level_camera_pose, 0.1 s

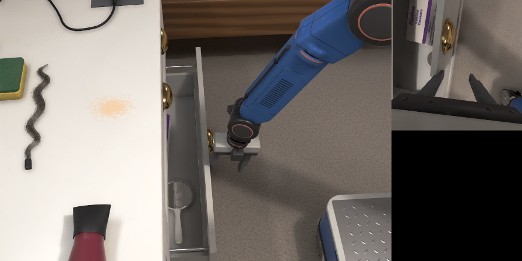R 76 1278 781, -15 99 5, 99 15 6, 78. Camera 1580, -1 81 59, 100 1 0
R519819445485599505599515506078

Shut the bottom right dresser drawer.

R509819445477597507597522507080
